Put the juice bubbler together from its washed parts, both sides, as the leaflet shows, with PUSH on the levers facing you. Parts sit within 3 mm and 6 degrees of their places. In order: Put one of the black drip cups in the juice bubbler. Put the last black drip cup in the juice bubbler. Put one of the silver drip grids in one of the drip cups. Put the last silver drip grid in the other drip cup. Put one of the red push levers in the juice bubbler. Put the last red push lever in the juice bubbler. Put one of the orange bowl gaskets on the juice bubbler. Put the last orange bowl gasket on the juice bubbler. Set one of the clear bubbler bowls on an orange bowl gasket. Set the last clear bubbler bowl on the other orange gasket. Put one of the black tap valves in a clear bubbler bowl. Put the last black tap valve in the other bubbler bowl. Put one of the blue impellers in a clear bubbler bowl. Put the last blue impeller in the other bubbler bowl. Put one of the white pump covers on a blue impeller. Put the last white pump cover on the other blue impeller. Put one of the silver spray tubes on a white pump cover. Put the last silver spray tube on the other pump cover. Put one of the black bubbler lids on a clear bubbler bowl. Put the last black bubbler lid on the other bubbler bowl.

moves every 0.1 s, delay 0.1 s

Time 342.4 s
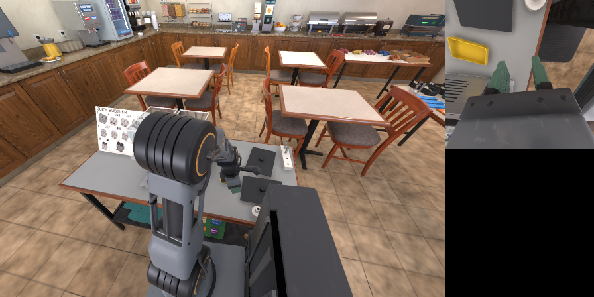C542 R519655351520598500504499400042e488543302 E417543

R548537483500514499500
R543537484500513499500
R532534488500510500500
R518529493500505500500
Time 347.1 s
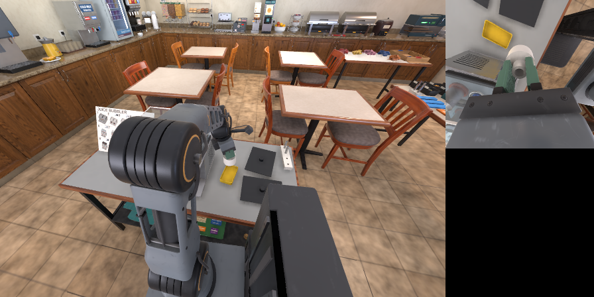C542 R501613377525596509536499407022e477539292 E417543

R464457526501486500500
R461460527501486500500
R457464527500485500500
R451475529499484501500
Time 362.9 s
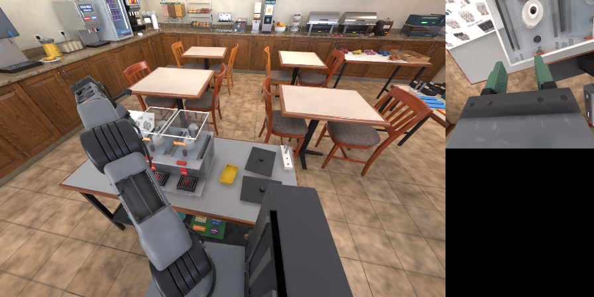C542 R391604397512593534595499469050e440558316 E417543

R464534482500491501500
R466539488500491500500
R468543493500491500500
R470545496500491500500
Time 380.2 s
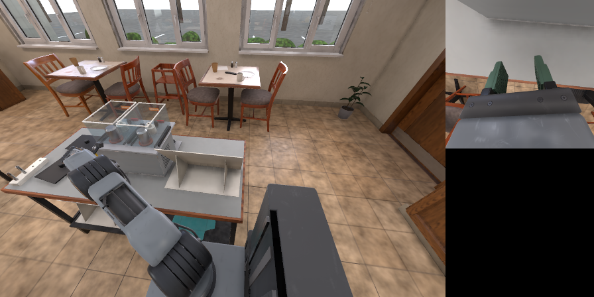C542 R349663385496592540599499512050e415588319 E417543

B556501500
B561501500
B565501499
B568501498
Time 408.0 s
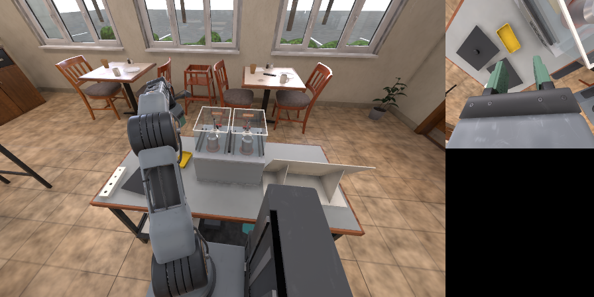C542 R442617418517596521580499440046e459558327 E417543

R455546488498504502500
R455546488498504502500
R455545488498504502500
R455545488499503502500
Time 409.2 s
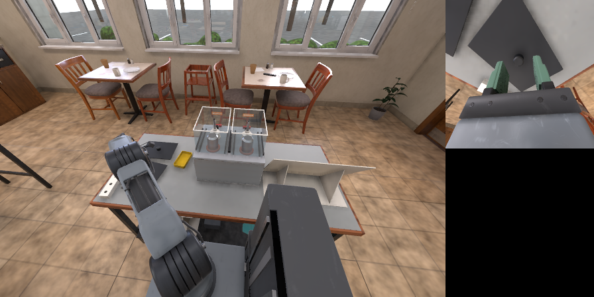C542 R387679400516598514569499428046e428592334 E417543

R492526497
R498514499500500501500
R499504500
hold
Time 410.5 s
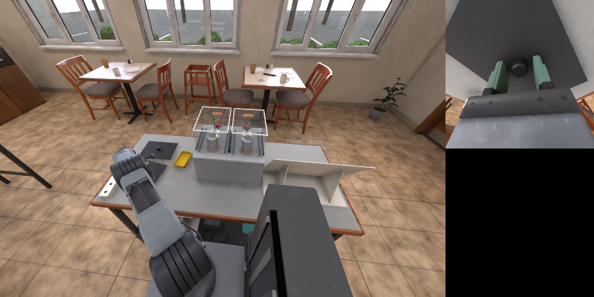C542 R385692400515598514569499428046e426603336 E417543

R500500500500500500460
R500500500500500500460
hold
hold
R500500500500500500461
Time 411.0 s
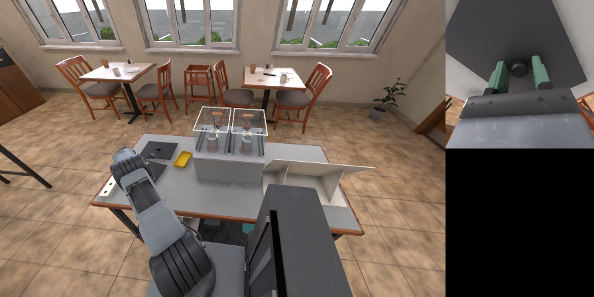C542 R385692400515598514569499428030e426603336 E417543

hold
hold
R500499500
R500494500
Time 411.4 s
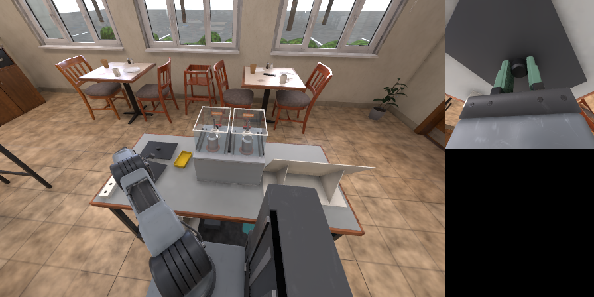C542 R385692400515598514569499428027e426603336 E417543

R500488500
R500485500
R500488499
R500493500
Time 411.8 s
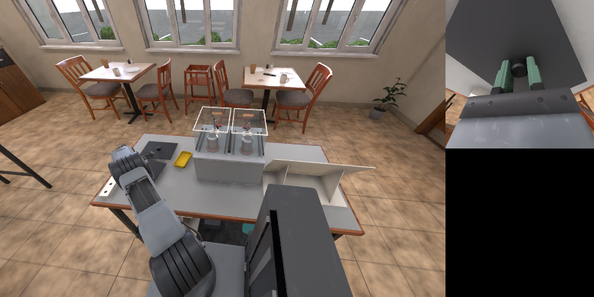C542 R385686400515598514569500428027e426599335 E417543

hold
hold
hold
R501485500
R504469501
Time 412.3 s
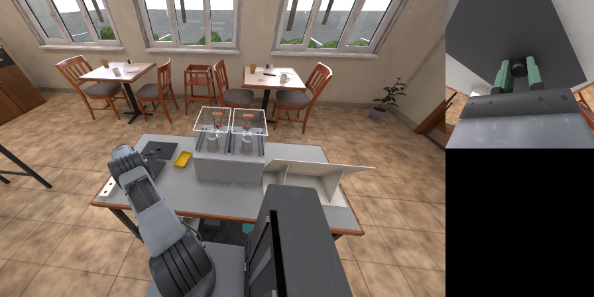C542 R386686400515598514569499428027e427597335 E417543

R511455505
R519448509500499500500
R525445511
R529446511500499499500
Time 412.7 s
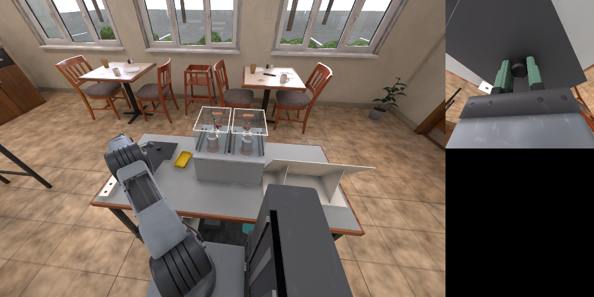C542 R393663403515598514570500429027e433583333 E417543

R531447512500498499500
R532449512500498499500
R533448511500498499500
R533449510
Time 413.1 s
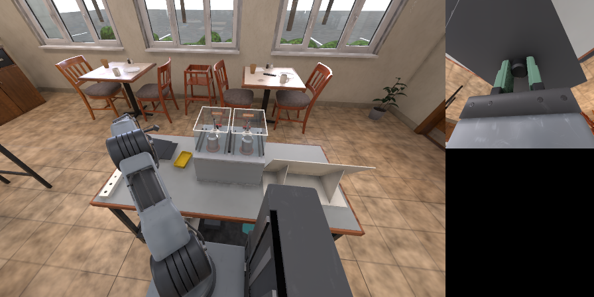C542 R405644408515598515572499430027e442571331 E417543

R533448510501498499500
R533449510
R535450509501498499500
R537452509501498499500
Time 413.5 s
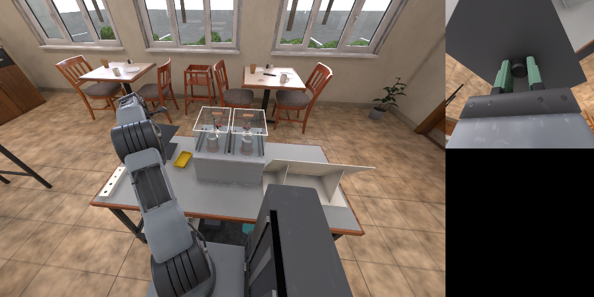C542 R419621412515598516574499432027e450563329 E417543

R541455510501498499500
R545459511501498499500
R550467511501498500500
R555476511500498500500
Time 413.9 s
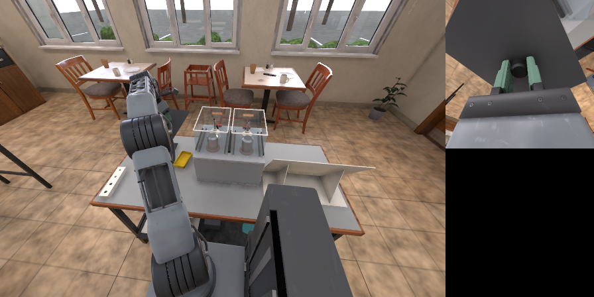C542 R438603417516597518576500435027e459559328 E417543

R559486511500497500500
R559496511499497500500
R559500511499498501500
R559501510499498501500
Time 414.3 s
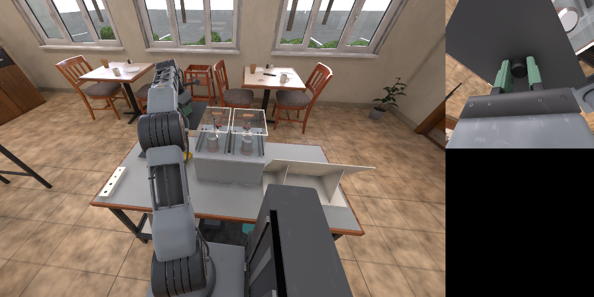C542 R463598422514598517579500438027e469559330 E417543

R556501509
R548501507499499500500
R533507505499499500500
R518513503500499500500
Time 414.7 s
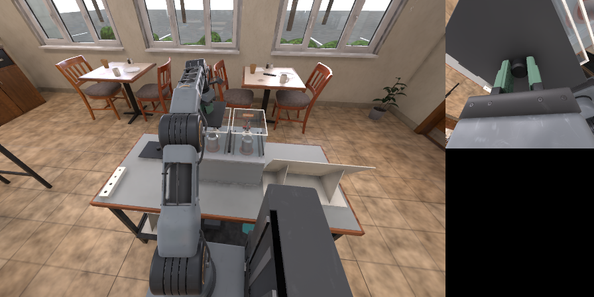C542 R485599425512598516580500440027e477562333 E417543

R507510500
hold
hold
hold
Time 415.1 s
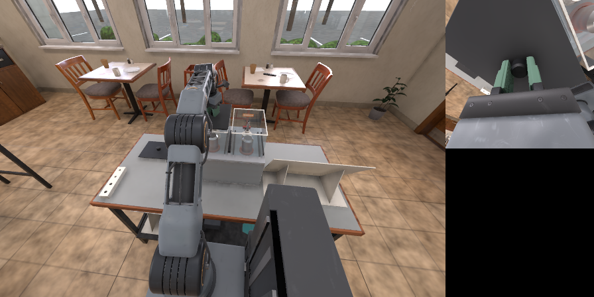C542 R488603426512598516580500441027e478562333 E417543

R499498502502500502500
R499497503504500505500
R500500501503500504500
R500504499502500502500
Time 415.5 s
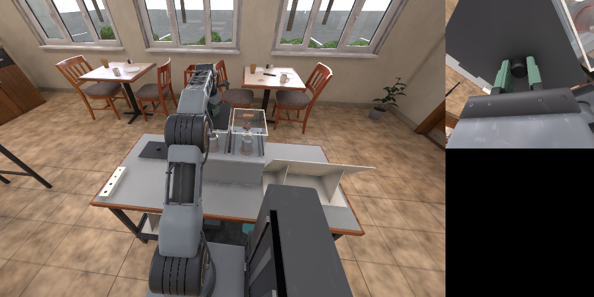C542 R488602426508598520580506441027e479561332 E417543

R501504498
R502502496
R502503497498500498500
R500505499497500497500
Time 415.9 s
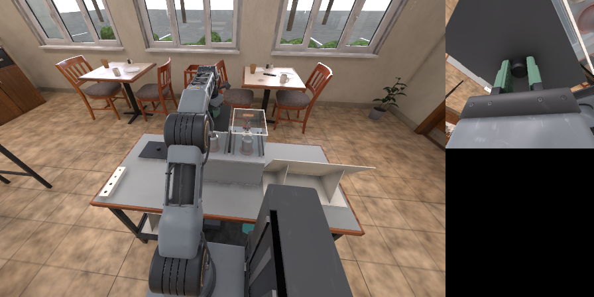C542 R489604425507598520580507441027e479559331 E417543

R499507501497500497500
R498506501498500497500
R498503500
hold
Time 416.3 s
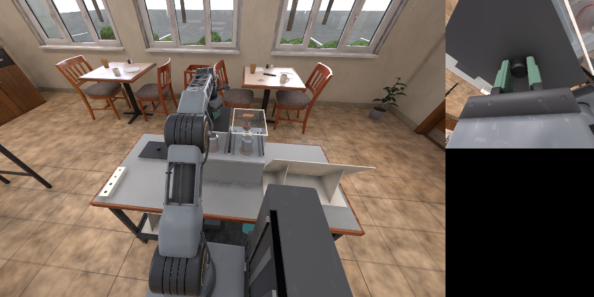C542 R488607426512598516580500441027e478561333 E417543

R500500500500500500500
hold
hold
R500500500500500500510
hold
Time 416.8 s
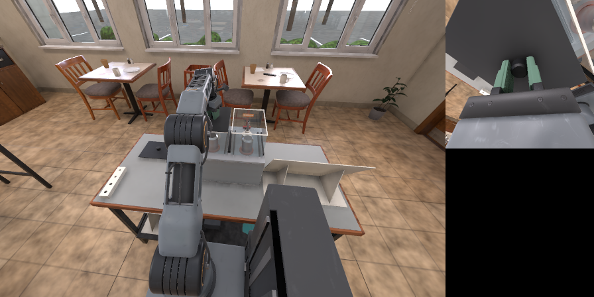C542 R488607426512598516580500441027e478561333 E417543

hold
hold
hold
hold
R500498500
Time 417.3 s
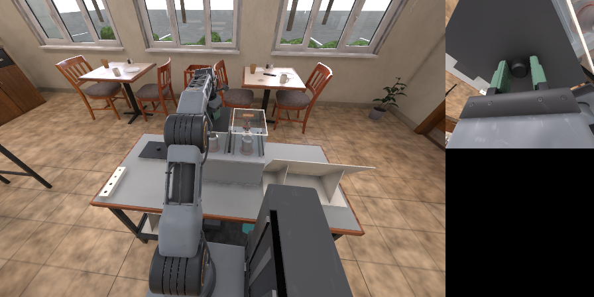C542 R488607426512598516580500441037e478561333 E417543

R500489500
R500479499
R502477496499501501500
R507481492499503501513
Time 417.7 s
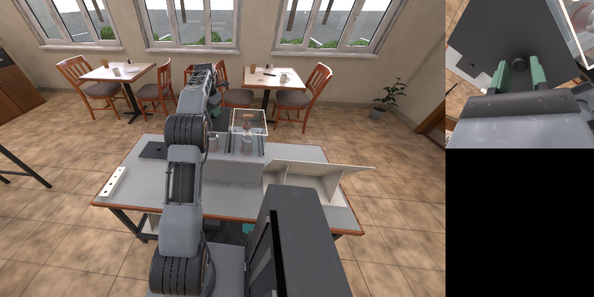C542 R489600425512598516580500440037e479562333 E417543

R518486487499506501500
R529488483499510501500
R537491486500512500500
R539494491500513499500
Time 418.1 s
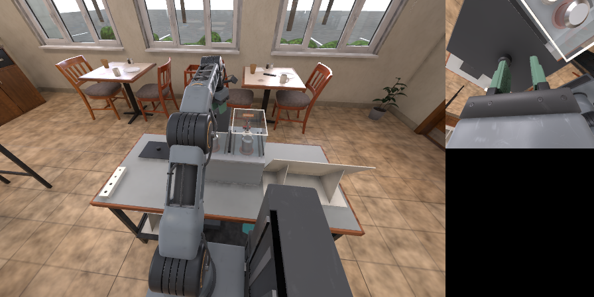C542 R500594419512598514572501430043e483558329 E417543

R533497495500511499500
R525498498501508499500
R513499499
R504499500500501499500
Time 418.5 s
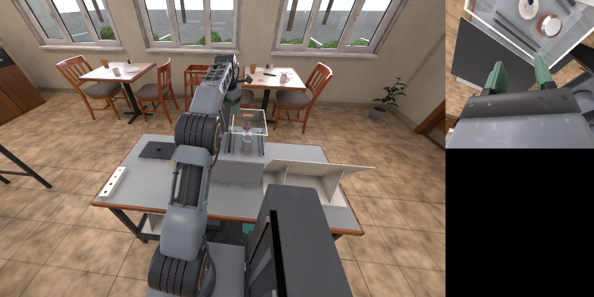C542 R511593418515598513563500422050e486559330 E417543

hold
hold
B500500499
B500500492
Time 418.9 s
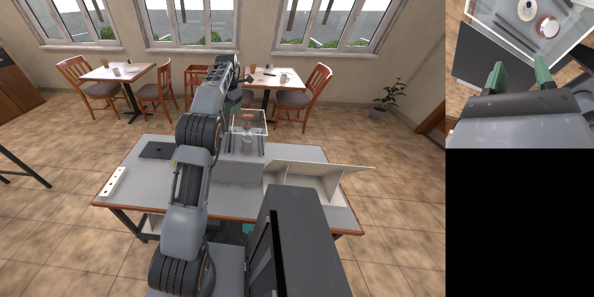C542 R511593418516598512563500422050e486559330 E417543

B500500482
B500500479
B500500487
B497500497
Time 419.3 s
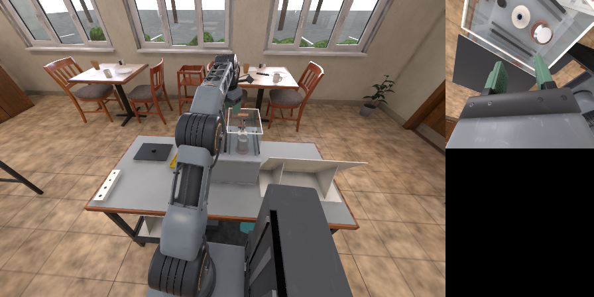C542 R511593418516598512563500422050e486559330 E417543

B491500502
B484500502
B478500502
B472500502
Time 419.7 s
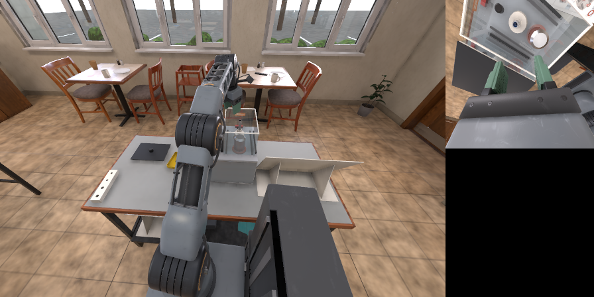C542 R511593418516598512563500422050e487559330 E417543

B466500502
B460500502
B454500503
B449500504
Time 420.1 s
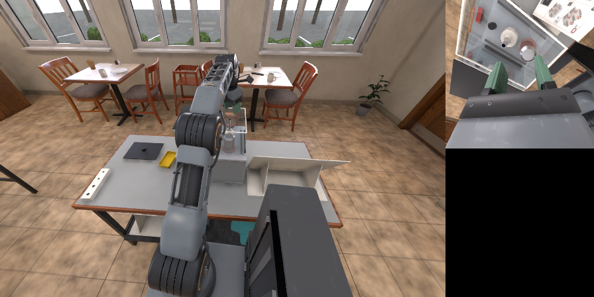C542 R511593418516598512563500422050e487559330 E417543

B445500504
B441500503
B437500504
B434500504
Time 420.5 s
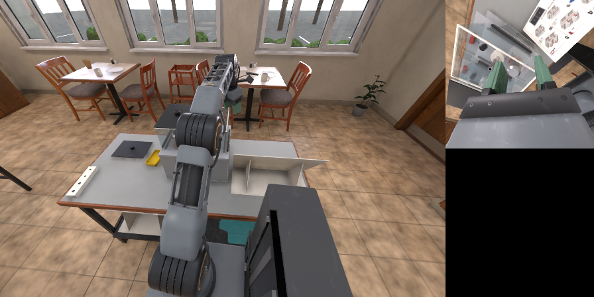C542 R511593418516598512563500422050e487559330 E417543

B431500504
B429499504
B428499505
B427500503
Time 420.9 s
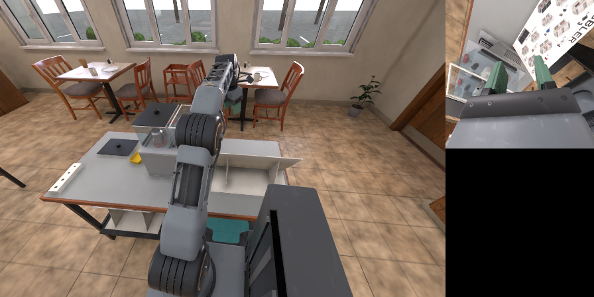C542 R511593418516598512563500422050e486559330 E417543

B426500502
B427500504
B428499505
B430499504
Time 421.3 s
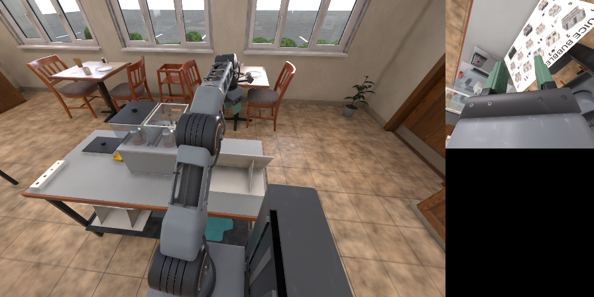C542 R511593418516598512563500422050e487559330 E417543

B432500503
B434500502
B437500503
B441500504
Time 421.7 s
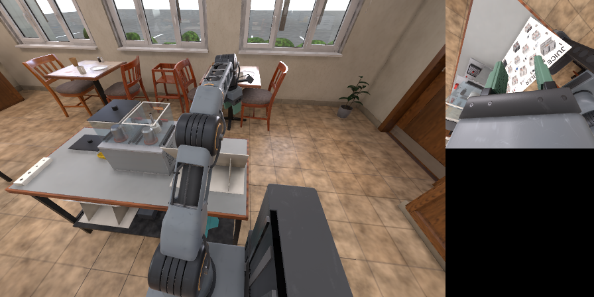C542 R511593418516598512563500422050e483559330 E417543

B445500503
B450500504
B455500503
B460500502
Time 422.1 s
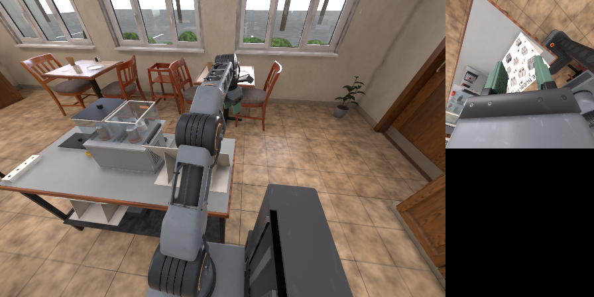C542 R511593418516598512563500422050e484559330 E417543

B466500502
B472500502
B478500501
B485500501
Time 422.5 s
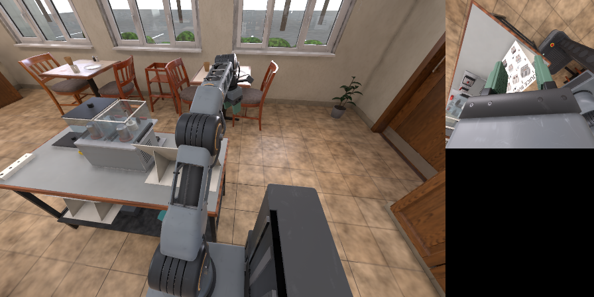C542 R511593418516598512563500422050e486559330 E417543

B492500500
hold
hold
hold
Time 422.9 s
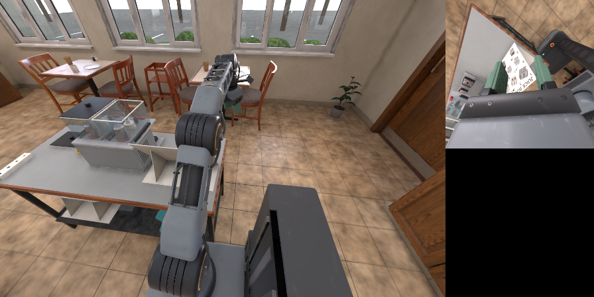C542 R511593418516598512563500422050e486559330 E417543

B498500502
B493500507
B488500514
B482500520
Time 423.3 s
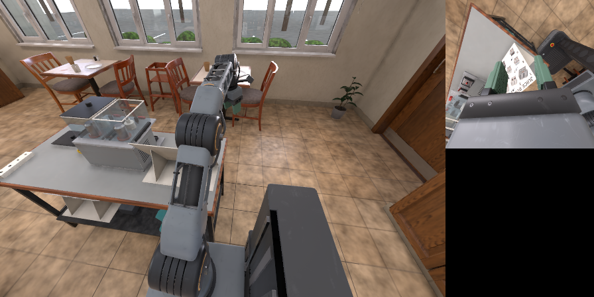C542 R511593418516598512563500422050e486559330 E417543

B477499525
R500500500 B471499531
B466499535
B461499539
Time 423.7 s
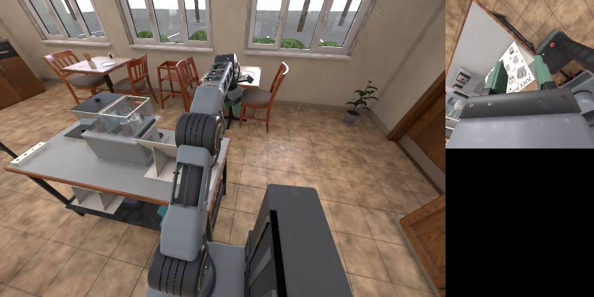C542 R511593418516598512563500422050e487559330 E417543

B457498545
B453498551
R499500500 B448497555
B444497558
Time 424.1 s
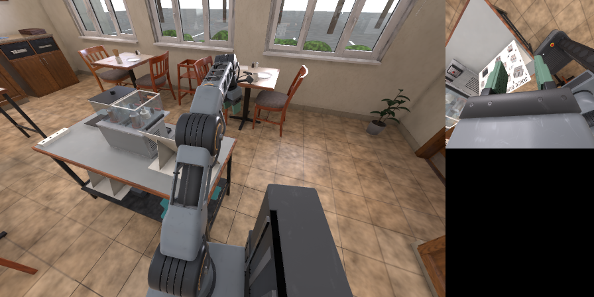C542 R511593418516598512563500422050e486559330 E417543

B440496562
B437496565
B434496568
B432496569
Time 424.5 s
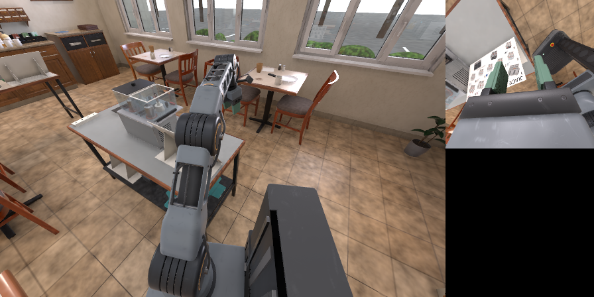C542 R510593418516598512563500422050e486559330 E417543

B430495573
B428495576
B427494576
B426494576
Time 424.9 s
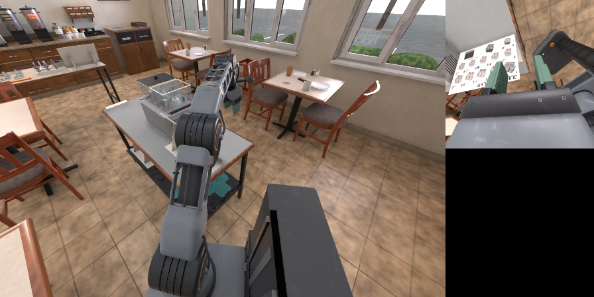C542 R510593418516598512563500422050e484559331 E417543

B426494575
R499500501 B426495575
B426494576
B428494575
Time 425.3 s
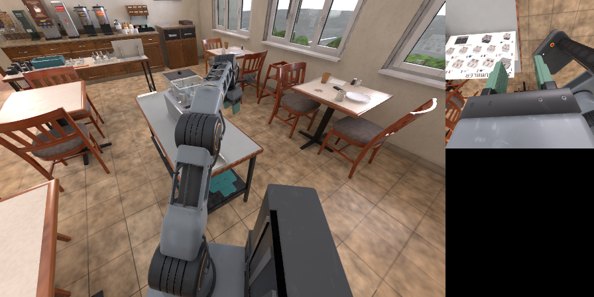C542 R510593418516598512563500422050e484559331 E417543

B428494574
B430495570
B432495569
B436495567
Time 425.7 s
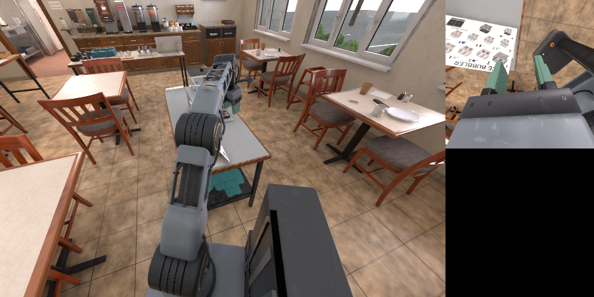C542 R510593418516598512563500422050e486559330 E417543

B438495565
B440496560
B444496554
R500500500 B448497552
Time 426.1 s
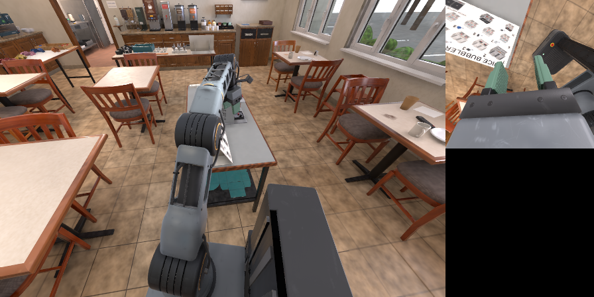C542 R510593418516598512563500422050e484559330 E417543

B453497547
B457498541
B462498536
R500500500 B467498531
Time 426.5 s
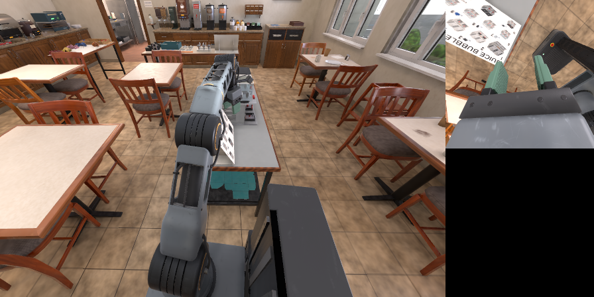C542 R510593418516598512563500422050e486559330 E417543

B472499526
B477499518
B482499513
R500500500 B488499510
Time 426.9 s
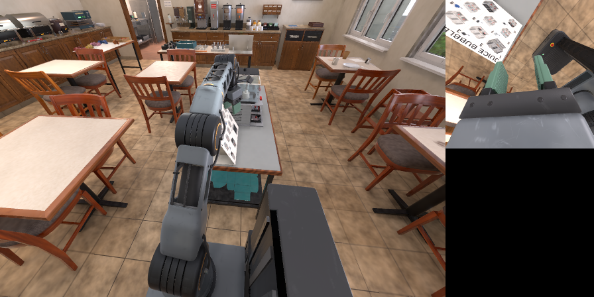C542 R511593418516598512563500422050e486559330 E417543

B494499505
R500500500
hold
hold
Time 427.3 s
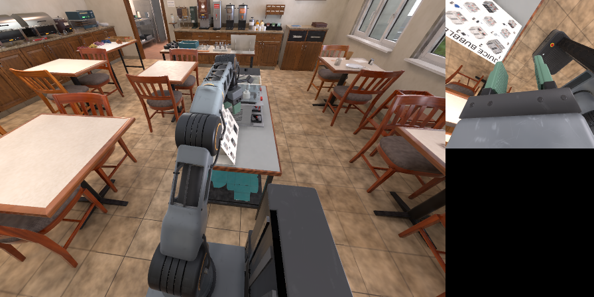C542 R511593418516598512563500422050e486559330 E417543

hold
B499500501
B496500503
B491500507
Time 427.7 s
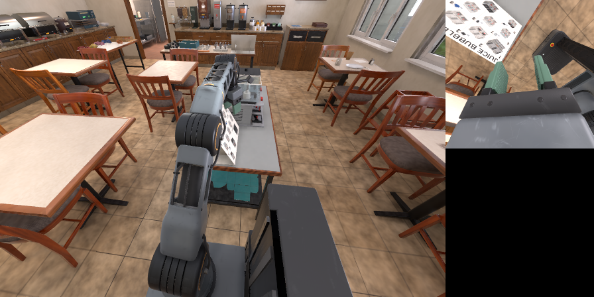C542 R511593418516598512563500422050e486559330 E417543

B486500512
B481500515
B476500518
B471500522
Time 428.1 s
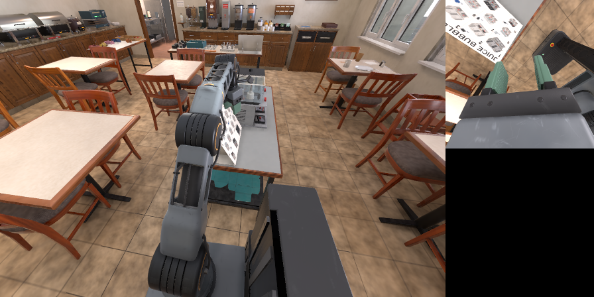C542 R511593418516598512563500422050e486559330 E417543

R500500500 B466500526
B462499530
B458499536
B454499540
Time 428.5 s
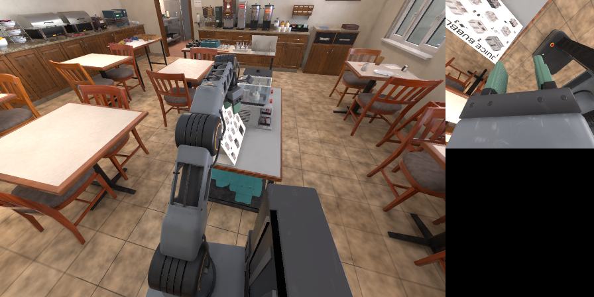C542 R511593418516598512563500422050e485559330 E417543

B450499543
R500500500 B445498548
B442498552
B440498555
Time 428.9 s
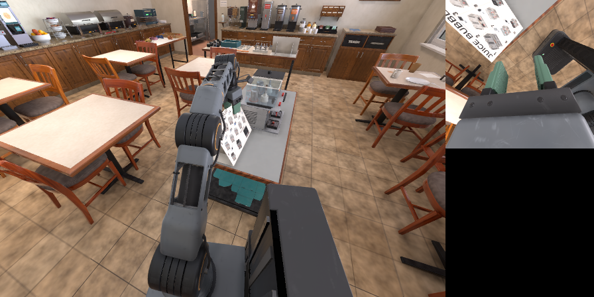C542 R511593418516598512563500422050e486559330 E417543

B438497558
B434497562
R500500500 B432496563
B430496565
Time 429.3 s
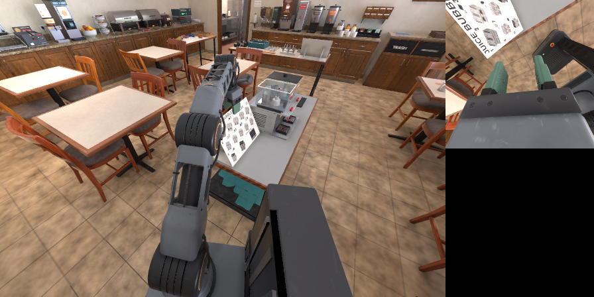C542 R510593418516598512563500422050e484559331 E417543

B428496567
B427496566
B426495568
B425495570
